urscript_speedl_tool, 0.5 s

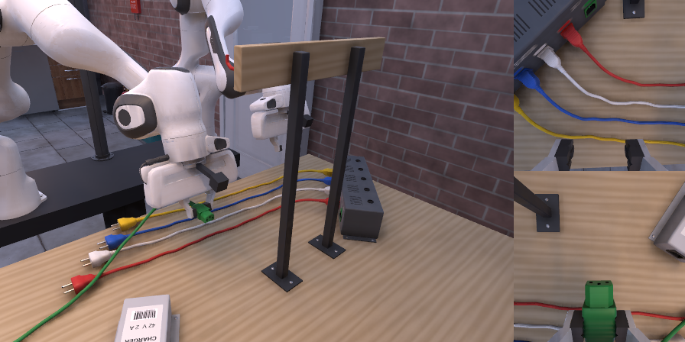R -105 385 595, 20 95 -23, -75 -1 -67, 25. L 98 364 912, 20 95 -24, -78 0 -63, 48. Camera 535, 2 44 90, 100 -4 0

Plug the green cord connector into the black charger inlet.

speedl(in_tool([-0.043, 0.151, 0.077, -0.20, 0.05, 0.68]), a=5) # right
rq_move(255) # right
speedl(in_tool([0.000, 0.000, 0.000, 0.00, 0.00, 0.00]), a=5) # left
rq_move(103) # left
